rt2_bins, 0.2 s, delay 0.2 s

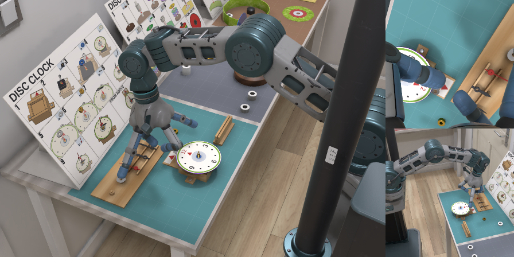R 61 593 85, -6 -23 -97, 18 96 -24, 20, tips 0 -20 128, 124 0 138, 0 19 127, -124 0 138. Base. Camera -579 80 920, 62 40 -68, 54 -84 -1

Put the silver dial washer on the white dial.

0 105 148 111 144 119 96 222 128 128 128 128 128 128 128 128 128 128 128 128 128 128 128
